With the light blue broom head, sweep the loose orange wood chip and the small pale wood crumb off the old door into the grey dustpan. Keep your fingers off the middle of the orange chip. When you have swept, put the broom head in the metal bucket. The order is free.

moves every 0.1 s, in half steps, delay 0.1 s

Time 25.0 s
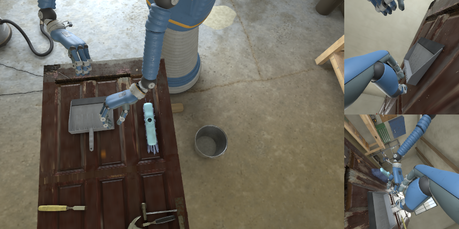C570 R396781409511569428580452466035t526544698i537605700m507605700r478606694e379675543 L438811350482577439596528507028t526454698i533398699m510401697r478396694e507674442

L475542549500502500500i504499500m498498501e500542484
L491562523e509564467
L499564506e509572467
Re509512481 L504556501e504570476
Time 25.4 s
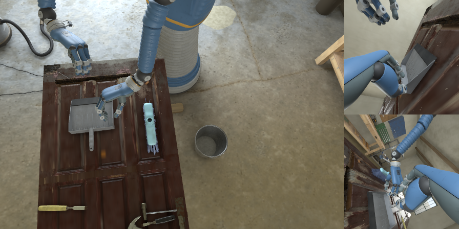C570 R396781410511569428580452465035t526544698i537605700m507605700r478606694e380675543 L433816360482577439596527506031t526454698i537397699m507396699r478396694e505675443

L504546503e503562480
L503528505e502546486
Le504532488
hold
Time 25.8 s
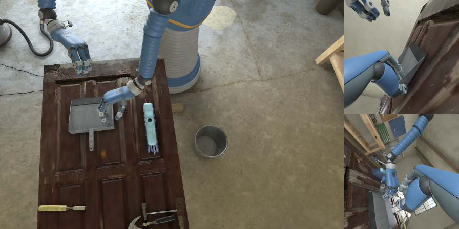C570 R396781409511569428580452465035t526544698i537605700m507605700r478606694e380675542 L433825360482577439596528506031t526454698i537397699m507396699r478396694e506684441

hold
hold
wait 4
Lt500495500i500503500m500505500r500505500
hold
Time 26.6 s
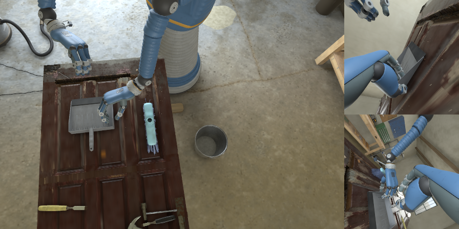C570 R396781409511569428580452465035t526544698i537605700m507605700r478606694e380675542 L433826360481577439596528506031t526454698i537397699m507396699r478396694e506684440

Li500503500m500505500r500505500
Lt500496500i500503500m500505500r500505500
Li500503500m500505500r500505500
Lt500497500i500503500m500505500r500505500
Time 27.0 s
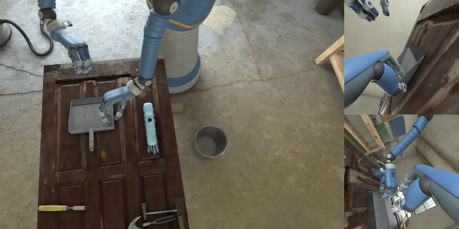C570 R396781409511569428580452465035t526544698i537605700m507605700r478606694e380675542 L433826360481577439596528506021t526449698i537400699m507403700r478402694e506684440

Lt500496500i500503500m500505500r500505500
Li500503500m500505500r500505500
Lt500501500i500504500m500505500r500505500
Li500504500m500505500r500505500
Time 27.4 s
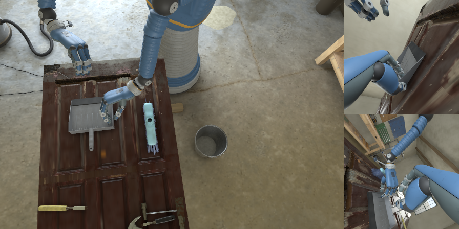C570 R396781409511569428580452465035t526544698i537605700m507605700r478606694e380675542 L433826360481577439596528506012t527445698i537404699m507409700r478408694e506684440

Li500504500m500505500r500505500
Li500504500m500504500
Li500504500
Li500504500m500500499
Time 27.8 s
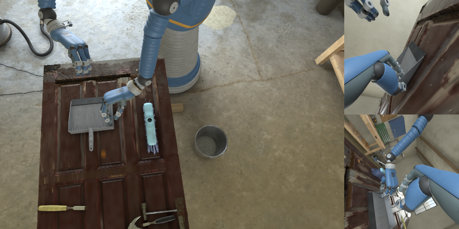C570 R396781409511569428580452465035t526544698i537605700m507605700r478606694e380675542 L433826360481577439596528506009t527447698i537408699m507414700r478414694e506684440

Li500504500
Li500504500
Lt500496500i500500499m500501500
Lt501486497i499505498m500504499
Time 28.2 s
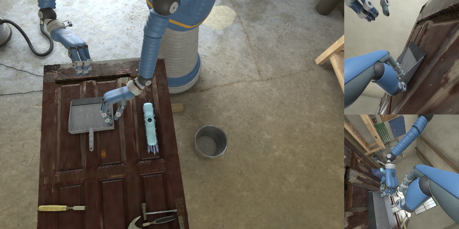C570 R396781409511569428580452465035t526544698i537605700m507605700r478606694e380675542 L433826360481577439596528506006t527447698i537414700m507415699r478415694e506684440

Lt500494500i500502500m500501500
Lt500492498i500502500m500502499r500503500
Lt502481494i500508497m501507497
Lt503469488i499515493m501511495r500503500
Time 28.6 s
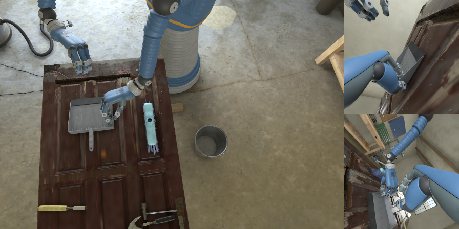C570 R396781409511569428580452465035t526544698i537605700m507605700r478606694e380675542 L433826360481577439596528506001t527442698i537416699m507414700r478415694e506684440

L502488500500500502500t503469488i499516493m501511494r501505498
L500470500499502508500t503468488i499517493m501513494r501506497
L500450500498504514500t503469488
L498430500499506522500r500503499
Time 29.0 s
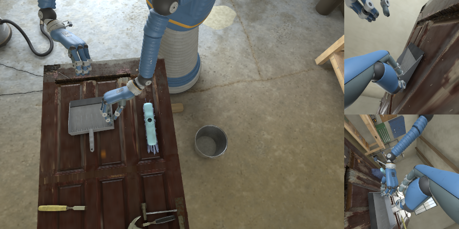C570 R396781409511569428580452465035t526544698i537605700m507605700r478606694e380675542 L432825360480577439596528505000t527440697i537417698m508415700r478419693e506683440

L498418502498508526500i499518492m500514493r499500500
L501412504498512528500
L511422508498520524500
L526446516499530518500
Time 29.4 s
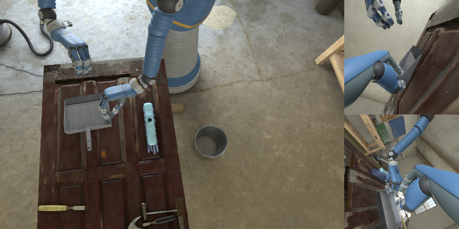C570 R396781409511569428580452466035t526544698i537605700m507605700r478606694e380675542 L431811360468572438591541500000t527439697i537416699m507414700r478420692e511677437

L539468522501536510500
L547486525503540507500
L549492527503542505500
L550498530502542502500
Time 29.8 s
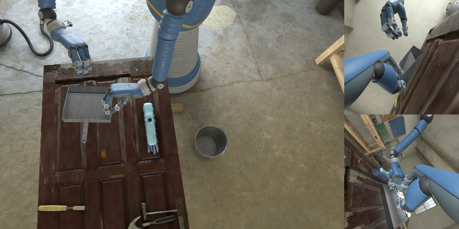C570 R396781409511569428580452466035t526544698i537605700m507605700r478606694e380675542 L436804364452569446587547482000t527439697i537416699m506414701r478420692e520674431

L550498530502542502500m502515492r501500500
L548498529502542502500
L547498527502542502500
L543498527502538500500
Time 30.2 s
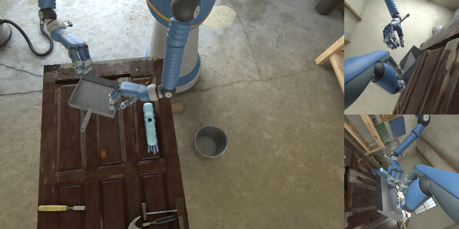C570 R396781409511569428580452466035t526544698i537605700m507605700r478606694e380675542 L443804370439569461579547460000t527439697i537416699m507414701r478420692e526676426

L539496522502532500500
L529496521502524500500
L520496515502516502500i498519492m501516491r500500501
L509496509
